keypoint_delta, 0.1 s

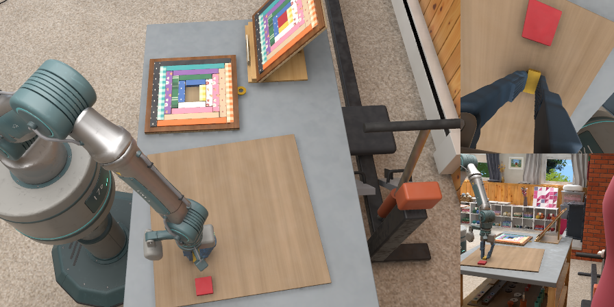R -143 1140 324, -6 100 -1, -99 -6 -14, 20. Base. Camera 1163, -3 88 48, 100 4 0

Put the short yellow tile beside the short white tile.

R501495500493500499507501501
